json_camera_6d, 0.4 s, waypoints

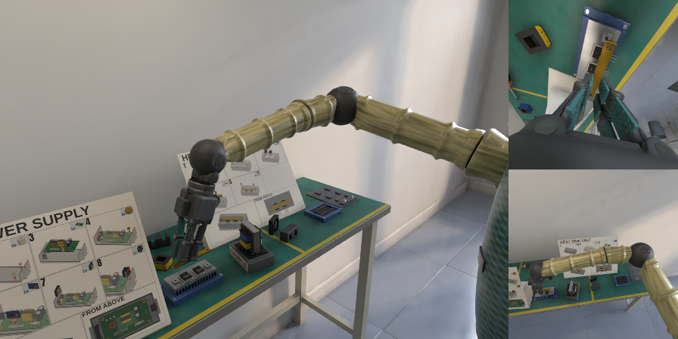R -163 196 820, -25 97 8, 69 23 -69, 13. Base. Camera 566, -2 -94 -33
{"arm": {"position": [-0.163, 0.196, 0.820], "rotation": [0.684, 0.115, 0.720, 0.686, 0.233, -0.689], "gripper": 0.013}, "base": [0.000, 0.000, 0.000]}

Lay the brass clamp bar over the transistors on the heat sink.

{"arm": {"position": [-0.166, 0.212, 0.827], "rotation": [0.697, 0.133, 0.705, 0.667, 0.242, -0.705], "gripper": 0.007}, "base": [0.000, 0.000, 0.001]}
